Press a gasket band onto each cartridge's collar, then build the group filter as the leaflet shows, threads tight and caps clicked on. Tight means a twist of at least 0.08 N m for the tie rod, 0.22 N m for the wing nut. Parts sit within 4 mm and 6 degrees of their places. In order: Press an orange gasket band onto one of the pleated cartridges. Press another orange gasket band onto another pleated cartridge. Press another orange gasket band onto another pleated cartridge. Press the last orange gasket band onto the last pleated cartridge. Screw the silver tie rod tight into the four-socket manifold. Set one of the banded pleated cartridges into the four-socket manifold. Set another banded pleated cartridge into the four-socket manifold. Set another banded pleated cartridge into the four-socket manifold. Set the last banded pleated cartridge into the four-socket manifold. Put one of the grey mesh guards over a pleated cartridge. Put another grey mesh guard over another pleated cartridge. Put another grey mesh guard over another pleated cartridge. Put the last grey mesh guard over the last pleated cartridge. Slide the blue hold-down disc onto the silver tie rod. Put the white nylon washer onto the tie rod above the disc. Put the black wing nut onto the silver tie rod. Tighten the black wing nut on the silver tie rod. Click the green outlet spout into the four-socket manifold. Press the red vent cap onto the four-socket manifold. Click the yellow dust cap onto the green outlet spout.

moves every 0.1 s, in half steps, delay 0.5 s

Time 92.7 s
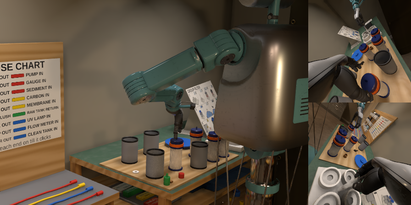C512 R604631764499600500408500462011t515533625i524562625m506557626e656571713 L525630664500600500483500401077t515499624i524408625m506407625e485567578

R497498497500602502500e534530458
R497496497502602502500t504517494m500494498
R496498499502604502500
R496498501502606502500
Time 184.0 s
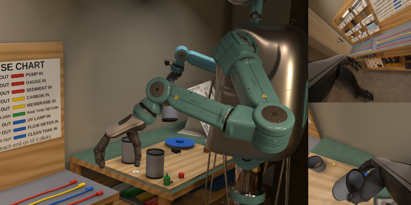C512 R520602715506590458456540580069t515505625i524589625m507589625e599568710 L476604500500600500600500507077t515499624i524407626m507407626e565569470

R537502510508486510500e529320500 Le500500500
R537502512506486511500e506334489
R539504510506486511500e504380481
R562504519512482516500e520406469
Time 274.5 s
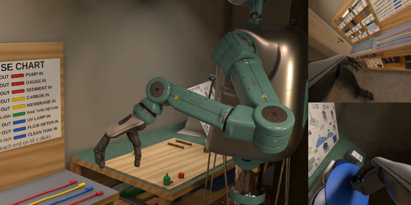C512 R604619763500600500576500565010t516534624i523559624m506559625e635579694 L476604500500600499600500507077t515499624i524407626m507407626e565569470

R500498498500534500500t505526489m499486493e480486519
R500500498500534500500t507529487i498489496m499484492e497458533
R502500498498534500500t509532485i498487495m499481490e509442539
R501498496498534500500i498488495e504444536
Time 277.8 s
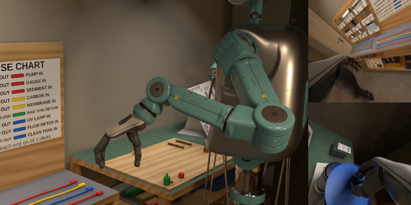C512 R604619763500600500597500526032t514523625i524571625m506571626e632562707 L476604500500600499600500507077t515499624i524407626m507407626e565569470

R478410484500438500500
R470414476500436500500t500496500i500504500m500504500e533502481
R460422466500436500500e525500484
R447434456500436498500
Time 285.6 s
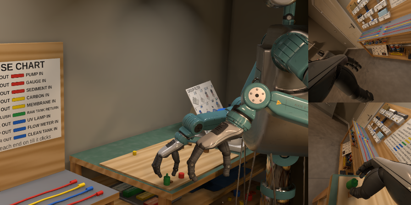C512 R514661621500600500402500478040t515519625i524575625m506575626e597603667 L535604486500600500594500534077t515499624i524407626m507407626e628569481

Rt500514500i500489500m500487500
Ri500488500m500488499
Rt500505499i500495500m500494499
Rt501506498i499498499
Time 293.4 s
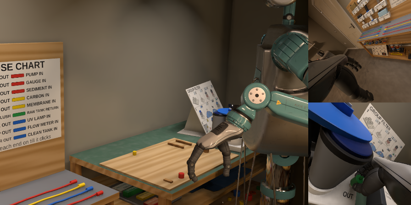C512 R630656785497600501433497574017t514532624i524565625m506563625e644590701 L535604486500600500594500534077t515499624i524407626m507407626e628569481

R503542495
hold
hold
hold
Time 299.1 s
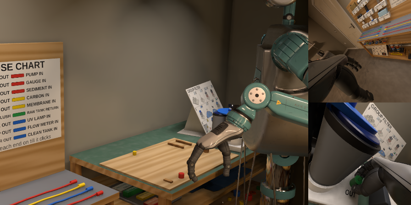C512 R630659786497600501433497574021t515528625i524564626m507563625e643589703 L535604486500600500594500534077t515499624i524407626m507407626e628569481

hold
R500504500i498483494
R500508500
R500512500
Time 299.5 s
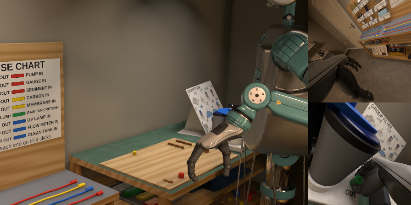C512 R630659786497600501433497574017t515530624i524563626m506561625e643589703 L535604486500600500594500534077t515499624i524407626m507407626e628569481

R500518498
R500520498
R500524498
hold
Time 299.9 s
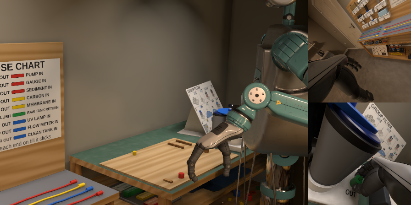C512 R630660786497600501433497574017t515530624i524563626m507561625e643589703 L535604486500600500594500534077t515499624i524407626m507407626e628569481

hold
hold
R500510498
R499502496t502522493i497489496m499492496
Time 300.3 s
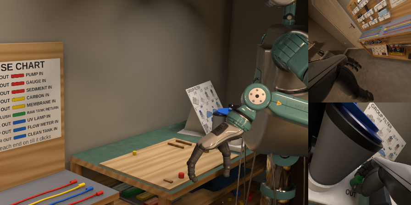C512 R630660786496600502433496574016t515530624i525562626m507561625e643589704 L535604486500600500594500534077t515499624i524407626m507407626e628569481

R500500498t501507498i499496499m500497499
Rt500499500i500501500m500500499
Rt500498500m500501500
Rt500498500i500501500m500501500
Rt500498500i500502500m500502500
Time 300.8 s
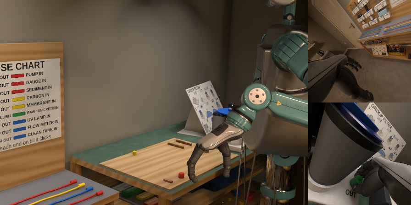C512 R630660786496600502433496574016t515530624i525562625m507560625e643588704 L535605486500600500594500534077t515499624i524407626m507407626e628569481

Rt501495500i500506500m500507500
Rt501493500i499510499m500511500
Rt501495500i499507499
Rt500498500i499503500m500504500
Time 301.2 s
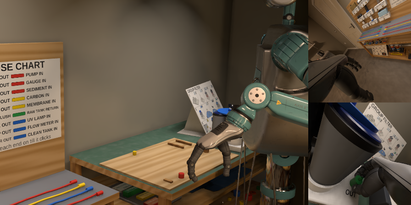C512 R630660786497600501433497574021t514527624i525564626m506563625e643589703 L535604486500600500594500534077t515499624i524407626m507407626e628569481

R500496500
R500474500
R500448500
R500420498500498500500e522508479
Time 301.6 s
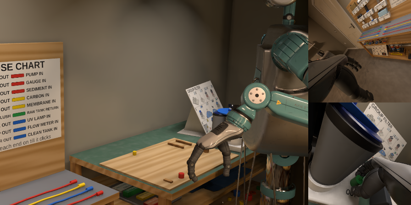C512 R630660786497600501433497574034t515522624i524572625m507571625e643589703 L535604486500600500594500534077t515499624i524407626m507407626e628569481

R495400497500496500500
R489390496
R480390494t500499500i500501500m500501500
R469394490498496500500
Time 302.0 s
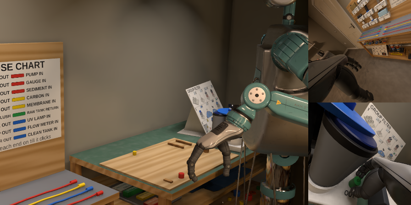C512 R630656786497600501433497574037t515521624i524573625m507573625e644589702 L535604486500600500594500534077t515499624i524407626m507407626e628569481

R456400487
R435414482500496500500
R418432473500496498500
R405456468
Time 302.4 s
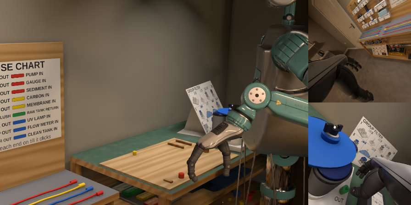C512 R628636785497600502432497573037t515521624i524573625m507573625e649590698 L535604486500600500594500534077t515499624i524407626m507407626e628569481

R399474461498496500500
R401484448e465520491
R408484436498496500500e468524483
R422484423500496500500
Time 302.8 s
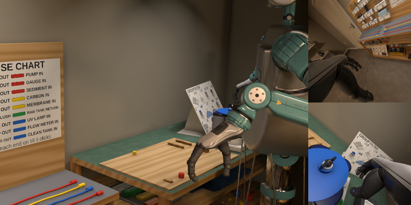C512 R618616782498600502430497571038t515520624i524574625m507574625e651589699 L535604486500600500594500534077t515499624i524407626m507407626e628569481

R436484412500494500500
R448486401498494498500
R459486396498494498500
R467486395498494498500
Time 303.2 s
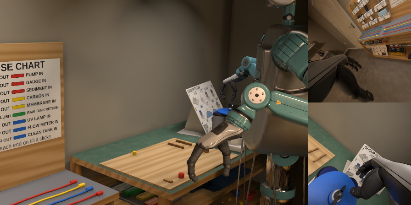C512 R600611774498600501429498570038t515520624i524574625m507574625e646591699 L535604486500600500594500534077t515499624i524407626m507407626e628569481

R471488398
R477490415498496500500
R484494438498496500500
R493496469
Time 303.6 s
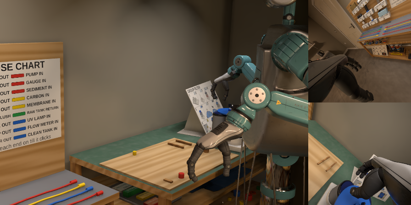C512 R585607756499600501426499568038t515520624i524574625m507574625e642596692 L535604486500600500594500534077t515499624i524407626m507407626e628569481

R498500490
hold
hold
hold
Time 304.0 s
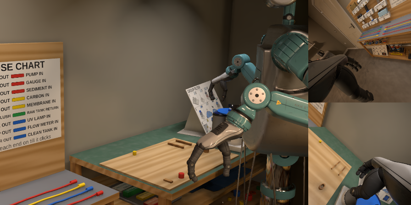C512 R579604734499600501424499565038t515520624i524574625m507574625e642600684 L535604486500600500594500534077t515499624i524407626m507407626e628569481

B500496500
B500485500
B499469500
B498456500
B498448500
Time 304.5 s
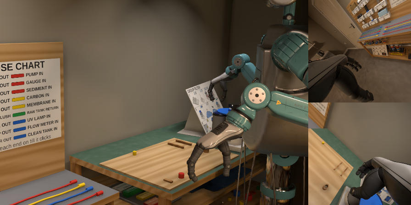C512 R578604731500600500424500565038t515520624i524574625m507574625e642600683 L535604486500600500594500534077t515499624i524407626m507407626e628569481

B498446500
B499452500
B499463500
B499478500
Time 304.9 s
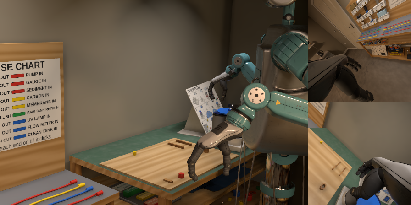C512 R579604737500600500424499565038t515520624i524574625m507574625e644600689 L536605491500600501594500534077t515499624i524407626m507407626e630569488

hold
R500496492
hold
hold
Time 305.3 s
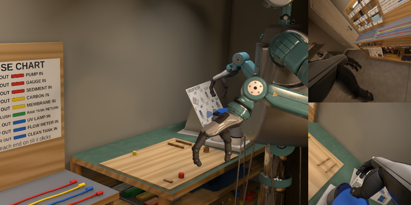C512 R584604758499600500424500565038t515520624i524574625m507574625e648600711 L540604512500600500594500534077t515499624i524407626m507407626e634569509

hold
hold
hold
R482506482500494500500
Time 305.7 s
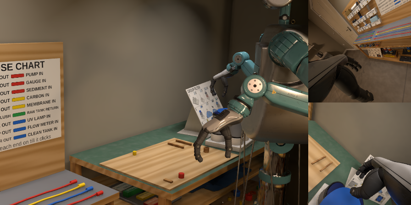C512 R586604766499600500424500565038t515520624i524574625m507574625e650600717 L542604521500600500594500534077t515499624i524407626m507407626e635569515

R461518463500488500500
R442526443500482500500
R429532428500476500500
R421534421500474500500
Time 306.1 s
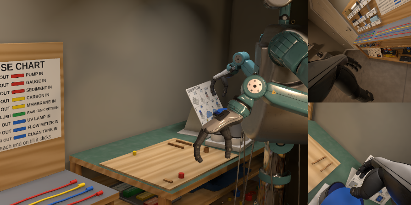C512 R585604765499600500424500565038t515520624i524574625m507574625e650600717 L542604520500600500594500534077t515499624i524407626m507407626e635569515

R422534423500474500500
R422534423500474500500
R423534421498472502500
R425534418498472502500
